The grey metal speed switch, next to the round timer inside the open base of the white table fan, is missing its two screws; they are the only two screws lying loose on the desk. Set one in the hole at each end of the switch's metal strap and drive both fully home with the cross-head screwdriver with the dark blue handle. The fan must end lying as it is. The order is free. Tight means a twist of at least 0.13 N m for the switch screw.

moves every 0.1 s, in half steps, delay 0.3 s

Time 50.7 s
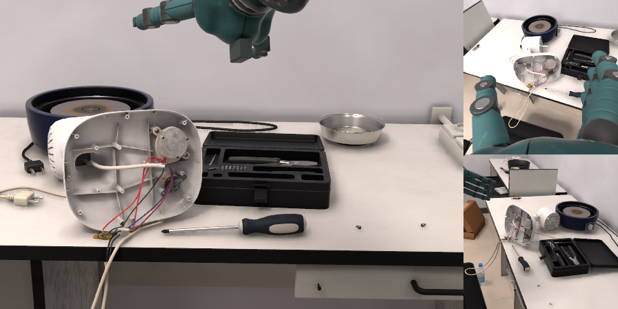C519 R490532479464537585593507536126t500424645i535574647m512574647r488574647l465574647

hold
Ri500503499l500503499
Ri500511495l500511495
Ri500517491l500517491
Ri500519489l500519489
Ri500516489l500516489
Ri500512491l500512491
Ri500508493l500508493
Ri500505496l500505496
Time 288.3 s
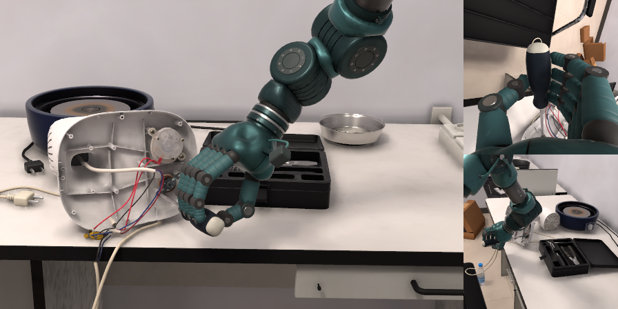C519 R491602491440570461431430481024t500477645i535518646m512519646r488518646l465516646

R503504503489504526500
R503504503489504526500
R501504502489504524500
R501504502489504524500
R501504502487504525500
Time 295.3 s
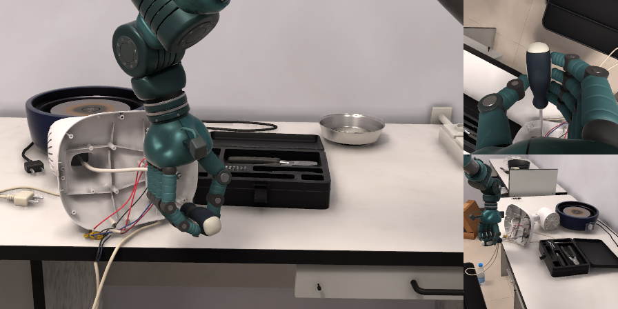C519 R488602490522597494411518458024t500476645i535518646m512519646r488518646l465516646

R503500505489504526500
R505498505489504526500
R505498505489504526500
R503500503487504525500
R503500503487504525500
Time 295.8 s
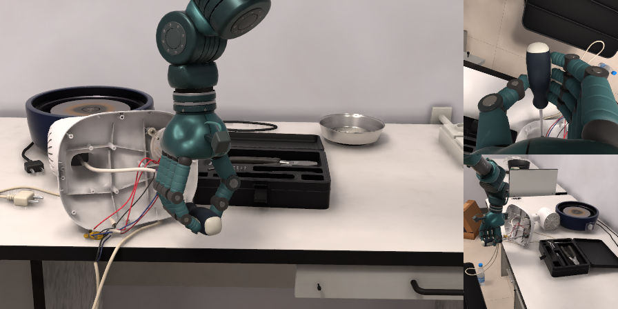C519 R489602490499599484409492460024t500476645i535519646m512519646r488518646l465516646

R505500504489504526500
R505500504489504526500
R503500503489504524500
R503502505489504524500
R503502503489504524500
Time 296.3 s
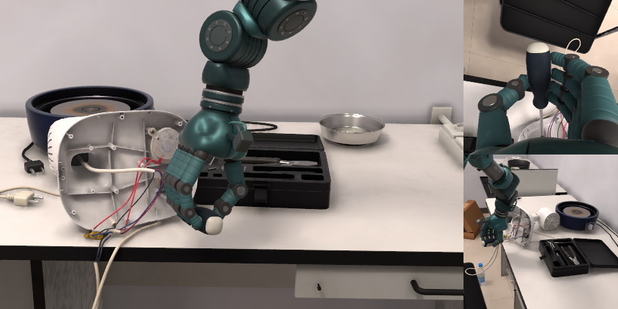C519 R489602491479595475411471465024t500476645i535519646m512519646r488518646l465516646

R505502504489504526500
R505502504487504525500
R505502504487504525500
R503502503489504524500
R503502503489504524500
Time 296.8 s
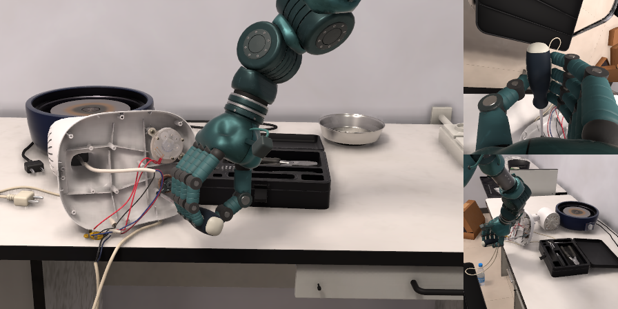C519 R490602491457584467419448472024t500476645i535518646m512519646r488518646l465516646

R503502503489504526500
R503504503489504526500
R503504503489504526500
R503504503487504523500
R503502503487504525500
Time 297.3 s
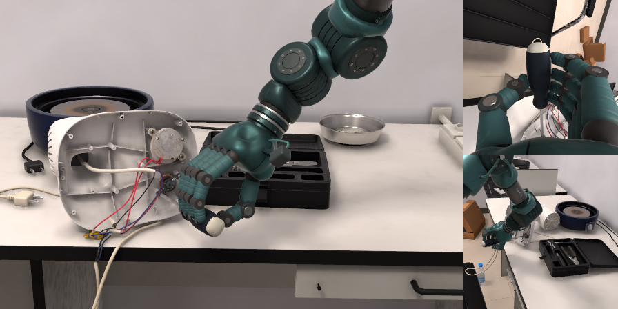C519 R491602491441571462430431480024t500476645i535519646m512519646r488518646l465516646

R503504503489504526500
R503504503489506526500
R501504502489506524500
R503504503489504524500
R501504502489504526500
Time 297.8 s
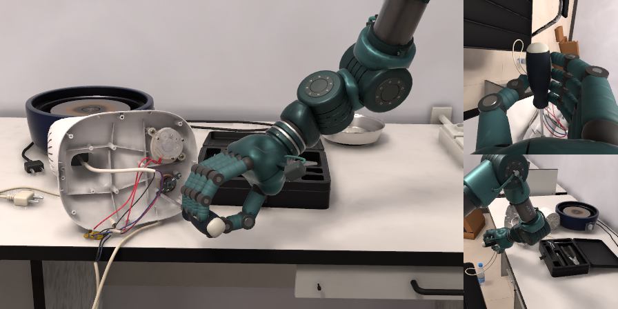C519 R491603491425551458447416491024t500476645i535518646m512519646r488518646l465516646

R501504502489504526500
R501504502487504525500
R503506503487504525500
R501504502489504524500
hold
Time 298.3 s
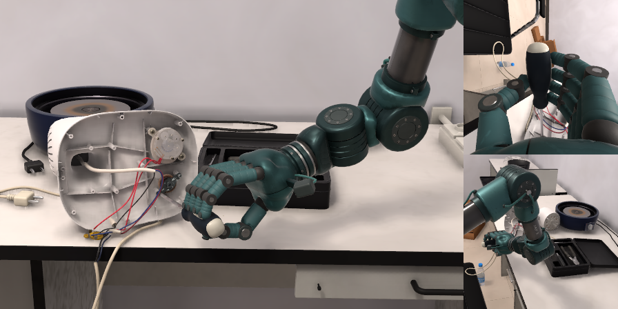C519 R491603491416532456464407500024t500476645i535518646m512519646r488518646l465516646

R499502502498502506500
hold
R501500502
hold
hold
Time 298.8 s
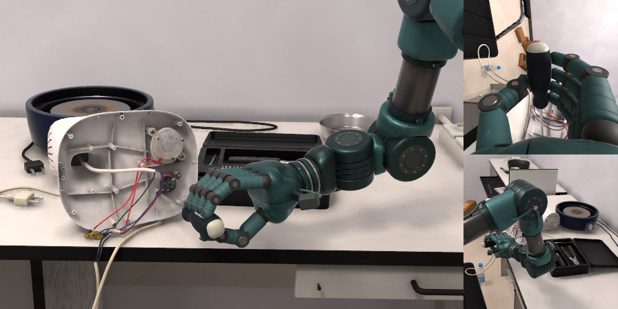C519 R491604491412521457474404505024t500476645i535518646m512519646r488518646l465516646

R499500502
R500500500
R501500498
R501498496r500489496l500491498
hold
R501498498502498494500
